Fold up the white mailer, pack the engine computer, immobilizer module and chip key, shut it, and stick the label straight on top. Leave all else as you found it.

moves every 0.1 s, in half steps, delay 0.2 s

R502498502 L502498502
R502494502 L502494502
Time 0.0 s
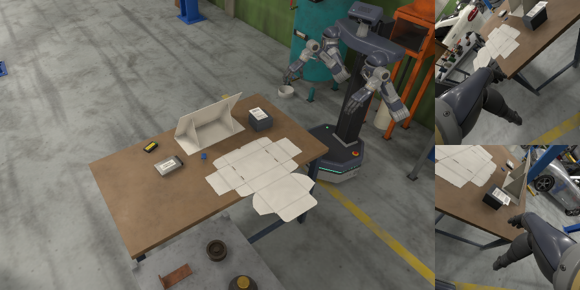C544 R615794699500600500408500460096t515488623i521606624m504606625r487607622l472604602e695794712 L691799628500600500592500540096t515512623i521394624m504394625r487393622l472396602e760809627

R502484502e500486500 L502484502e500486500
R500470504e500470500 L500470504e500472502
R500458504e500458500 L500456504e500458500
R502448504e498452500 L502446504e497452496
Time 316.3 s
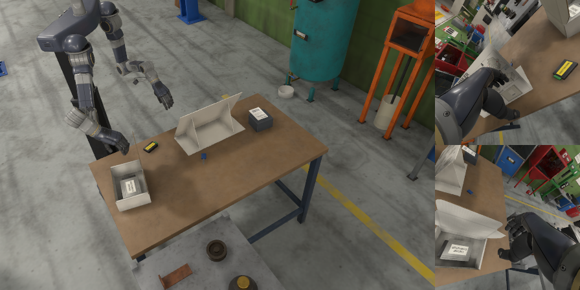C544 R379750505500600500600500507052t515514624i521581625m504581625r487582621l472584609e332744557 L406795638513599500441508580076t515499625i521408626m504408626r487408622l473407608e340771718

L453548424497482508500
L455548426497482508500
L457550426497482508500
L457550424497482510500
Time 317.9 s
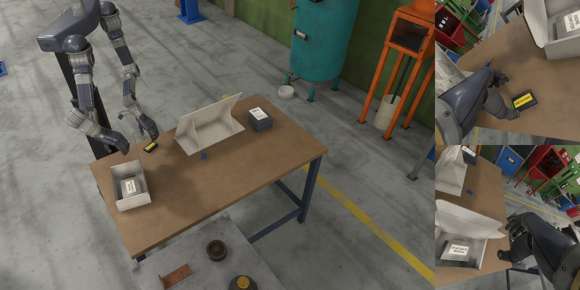C544 R379750505500600500600500507054t515513624i521581625m504581625r487582621l472584609e332744557 L385825602500600500420500560076t515499625i521408626m504408626r487408622l473407608e354765697

L498564504
L498548502
L498530502
hold
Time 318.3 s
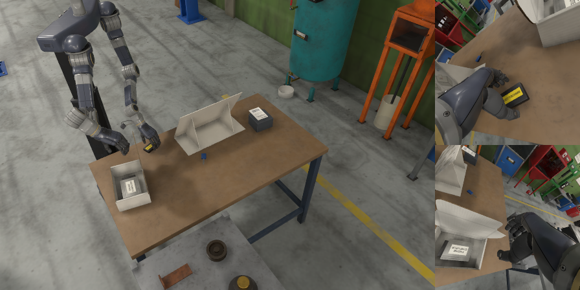C544 R379750505500600500600500507054t515513624i521581625m504581625r487582621l472584609e332744557 L385840602500600500420500560076t515499625i521408626m504408626r487408622l473407608e355764694

hold
hold
Lt500493500i500506500m500508500r500507500l500509501
Lt500489500i500510500m500512500r500511500l500512501
Lt500489500i500510500m500512500r500511500l500512500
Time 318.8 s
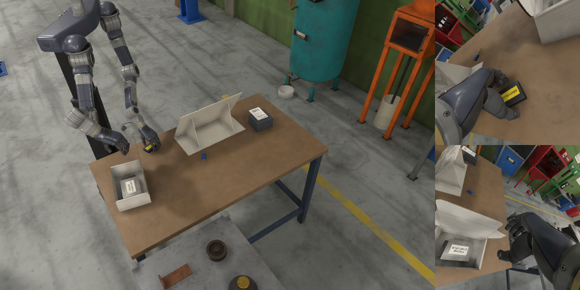C544 R379750505500600500600500507054t515513624i521581625m504581625r487582621l472584609e332744557 L385841602500600500420500560076t515499625i521408626m504408626r487408622l473408608e355764693

Lt500490500i500510500m500512500r500512500l500510500
Lt500490500i500511500m500505500r500510500l500505500
Lt500491500i500505500m500506500r500506499l500504500
Lt500501499m500502499r500501499l500503500
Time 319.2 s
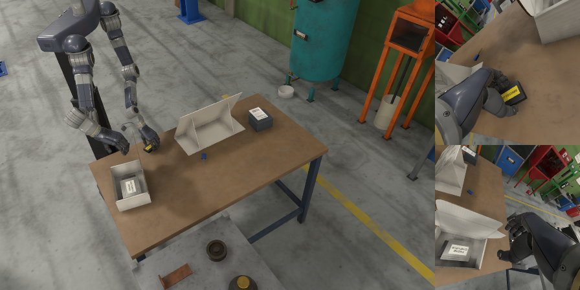C544 R379750505500600500600500507054t515513624i521581625m504581625r487582621l472584609e332744557 L385841602500600500420500560049t515486625i521421626m504423626r487423622l473424609e355764693

Lt500489498i499506498m500504498r500503499
Lt501476495i499513497m500507498
Lt502467492i499516496m500508498r501503500
Lm500508498r501504499
